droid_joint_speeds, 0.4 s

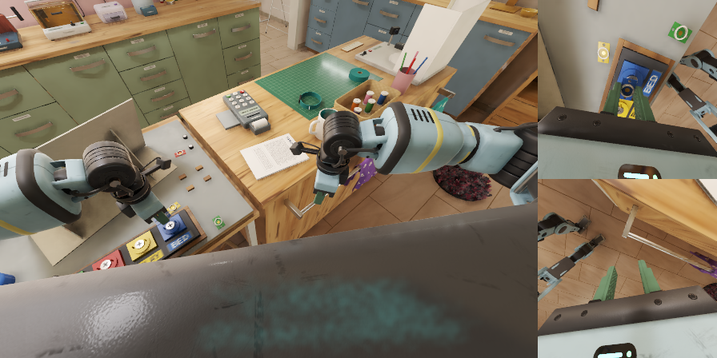R joints 83 48 -86 119 -105 87 6, 376 -195 122, 0 0 -100, 91 -42 0, 38. L joints 78 53 -83 118 -108 85 12, 383 234 105, 1 -1 -100, -80 -60 0, 23. Torso joints 503. Base. Head -9 54. Camera 105 -11 599, 58 -9 -81, -16 -99 0

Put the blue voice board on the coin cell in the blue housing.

[0.00, 0.00, 0.00, 0.00, 0.00, 0.00, 0.00, 0.65, -0.07, -0.03, -0.06, -0.02, -0.09, -0.08, -0.22, 0.88, 0.000, 0.000, 0.000, 0.000, 0.00, 0.00]
